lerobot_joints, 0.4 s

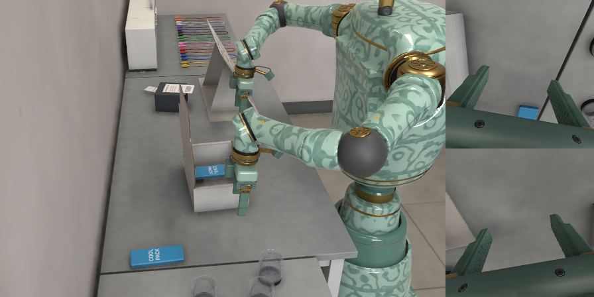R joints 84 64 -91 126 101 -95 92, 403 -267 116, 10 1 -99, 0 100 1, 80. L joints 91 51 -97 108 106 -91 85, 477 242 116, 8 -1 -100, 0 100 -1, 80. Torso joints 328. Base. Camera 634 1217 856, -10 -85 -51, -99 11 1
{"right_j1.pos": 83.6, "right_j2.pos": 63.7, "right_j3.pos": -91.4, "right_j4.pos": 125.6, "right_j5.pos": 100.5, "right_j6.pos": -95.2, "right_j7.pos": 92.2, "right_grip.pos": 72, "left_j1.pos": 90.9, "left_j2.pos": 51.1, "left_j3.pos": -97.3, "left_j4.pos": 107.6, "left_j5.pos": 105.7, "left_j6.pos": -91.4, "left_j7.pos": 85.2, "left_grip.pos": 73, "t1.pos": 327.9, "forward.pos": 0.0, "left.pos": 0.0, "turn_left.pos": 0.0}

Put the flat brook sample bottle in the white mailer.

{"right_j1.pos": 83.3, "right_j2.pos": 66.1, "right_j3.pos": -91.3, "right_j4.pos": 126.5, "right_j5.pos": 100.5, "right_j6.pos": -94.9, "right_j7.pos": 90.7, "right_grip.pos": 72, "left_j1.pos": 91.0, "left_j2.pos": 51.1, "left_j3.pos": -97.3, "left_j4.pos": 107.7, "left_j5.pos": 105.7, "left_j6.pos": -91.5, "left_j7.pos": 85.4, "left_grip.pos": 73, "t1.pos": 327.8, "forward.pos": 0.0, "left.pos": -0.1, "turn_left.pos": 0.0}
